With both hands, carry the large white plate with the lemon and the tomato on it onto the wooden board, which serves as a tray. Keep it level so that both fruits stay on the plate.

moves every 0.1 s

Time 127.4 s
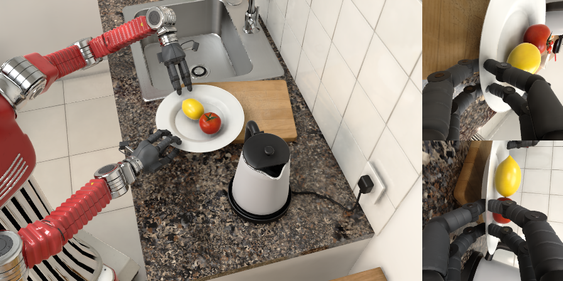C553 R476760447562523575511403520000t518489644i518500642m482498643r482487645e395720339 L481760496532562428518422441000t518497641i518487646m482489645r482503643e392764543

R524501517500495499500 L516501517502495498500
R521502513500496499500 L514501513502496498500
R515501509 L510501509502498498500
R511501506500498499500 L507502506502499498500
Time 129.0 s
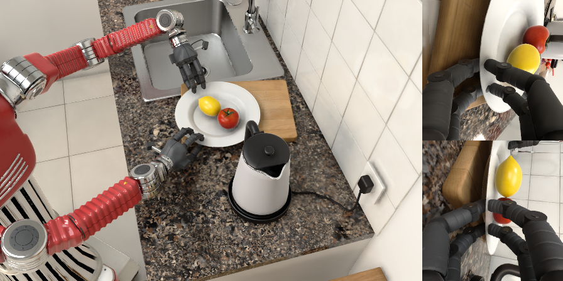C553 R490768455555522581509403521000t518489644i518500642m482498643r482487645e396741356 L491767505539561431523421443000t518497642i518487646m482489645r482503643e393764543

R499499500t500515493i500478485m500481488r500529484 L499500500501500501500t500497499i500531480m500528481r500476486
Rt500505498i500492496m500493497r500511496 Lt500499500i500512495m500510495r500491496
Rt500499500i500499500m500501500r500501500 Lt500501500i500499500m500499500r500501500
R500497501i500501500r500499500 L499499500
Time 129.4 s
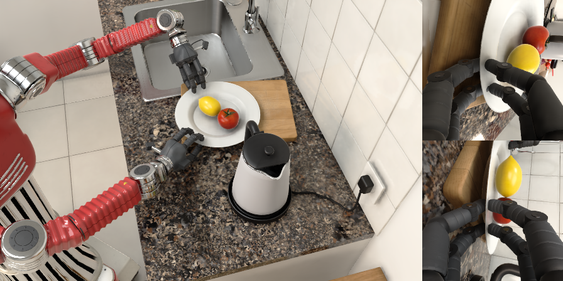C553 R490768455555522581509403521000t518487645i518501643m482499644r482486646e396741355 L491767505539562431524421443000t518498642i518486646m482488645r482503643e393764543

R500497501t500500499 Lt500501500i500499499r500502500
Rt500500499m500501499 L499498500t500501500m500500499
R499497500t500498500i500502500m500503500r500499499 Lt500503500i500498499m500498499r500504500
Ri500503500 L500497500t500513502i500493500m500492500r500509501
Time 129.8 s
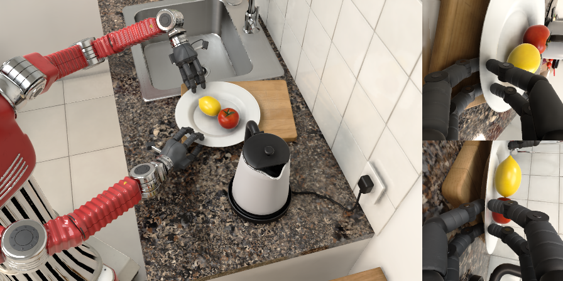C553 R490768455555522581508403521001t518485645i518502643m482501643r482483646e396740355 L491767505538562432524422442000t519499642i518483646m482486645r482505643e393764543

R499497500t500499500i500502500r500500499 L499497501t500522504i500490500m500488501r500512502
R496497496 L496498505t500516504i500492501m500491502r500511503
R493497490t500501499r500502499 L494498509i500497500r500508502
R490497486 L492498512t500502501i500500501
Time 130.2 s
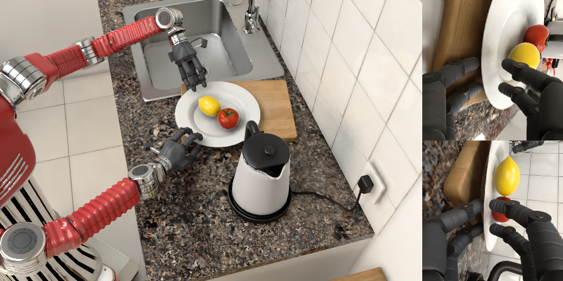C553 R489767453555522581508403521004t518484645i518504643m482503643r482482646e396739352 L490766507538562432524422442027t519519646i518476646m482478646r482517646e393764543

R489497484r500503499 L491498514m500496501r500503501
R488493483r500502500 L491494513i500502501m500496501
R487488481t500499502i500506502m500506502r500500501 L493489511i500502500m500496501
R487483481i500511503m500511503 L494481508i500503499m500499500
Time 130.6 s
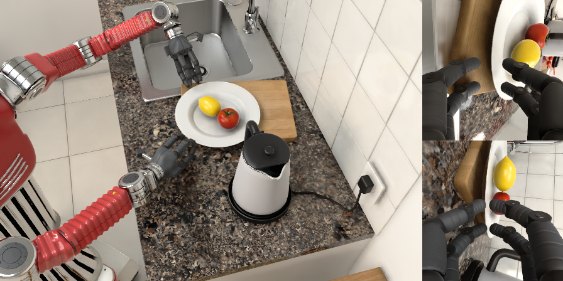C553 R484765447555522581508403521004t518484644i518504643m482503643r482484645e394735341 L487765512538562432524422442027t519519646i518476647m482475647r482520646e391764544

R487477482i500511503m500512503 L494474507i500503500m500502500
R488472483i500508502m500509502 L493469507m500504500
R488470484 L492466507
R490471486m500503500 L491466508i500501500m500504500
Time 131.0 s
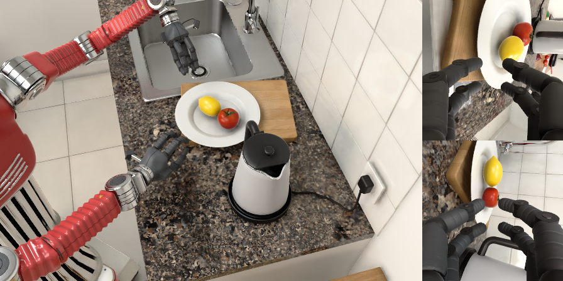C553 R478754438555522580508403521016t518483646i518516646m482515647r482483646e392724331 L484752515538562432524422442024t519519646i518479647m482477647r482520647e393760545

R491472487 L491467509
R493477490i500501500m500501500 L491473508
R494482493 L491478507
R496486495 L493483506
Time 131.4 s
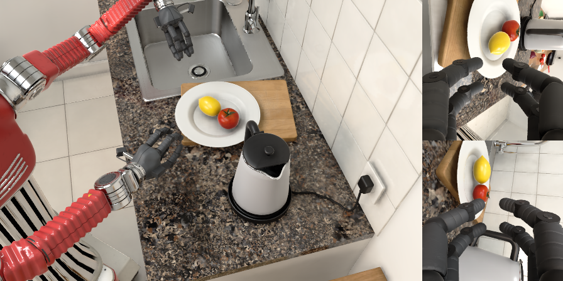C553 R475744433555522581508403521017t518483646i518517646m482517646r482483646e390714325 L480740519539562432524422442024t519519646i518480647m482480647r482520647e395755547

R497490497 L496487504
R498495499 L498493502
hold
hold
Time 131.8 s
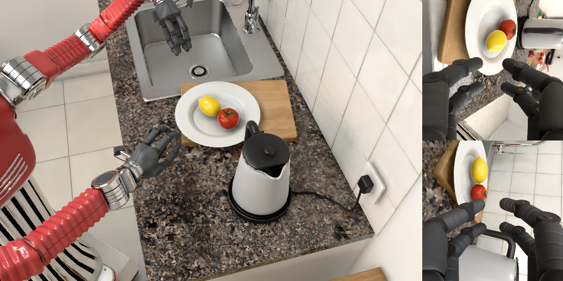C553 R475742432555522581508403521018t518483646i518517646m482517647r482483646e389712324 L479737520538562432524422442024t519519646i518480647m482480647r482520647e396754547

hold
hold
hold
hold
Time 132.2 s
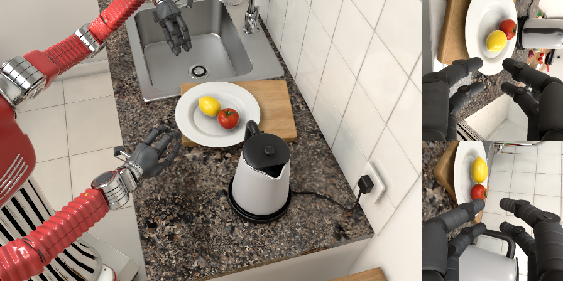C553 R475742432555522581508403521018t518483646i518517646m482517647r482483646e389713324 L479737520538562432524422442024t519519646i518480647m482480647r482520647e396754547

hold
hold
hold
hold
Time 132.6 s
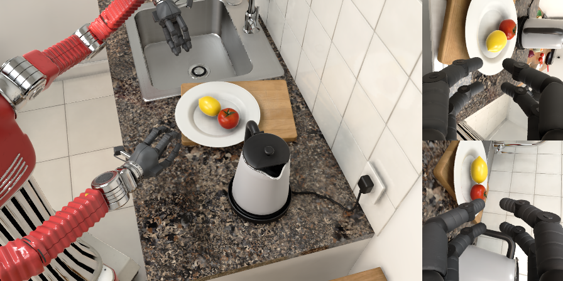C553 R475742432555522581508403521018t518483646i518517646m482517647r482483646e389713324 L479737520538562432524422442024t519519646i518480647m482480647r482520647e396754547

done
